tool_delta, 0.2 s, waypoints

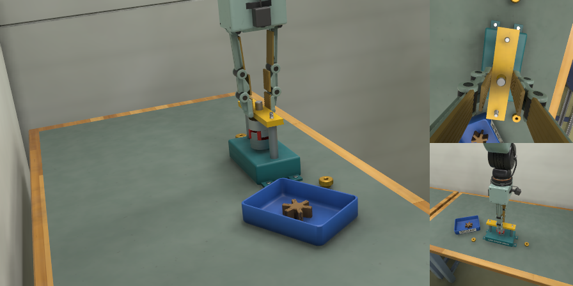R 58 363 1188, 0 100 0, 95 0 30, 35. Camera 510, -3 35 94, 100 10 0

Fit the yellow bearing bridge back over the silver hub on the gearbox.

R500500501500500500516
